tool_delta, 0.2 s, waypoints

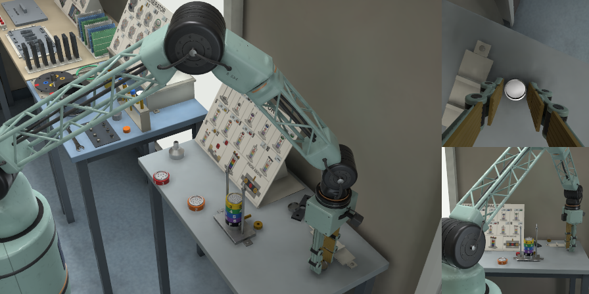R 284 1169 1001, 0 100 0, -70 0 -71, 43. Camera 2047, 0 61 79, 100 0 0

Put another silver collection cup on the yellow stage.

R500500500500500500490
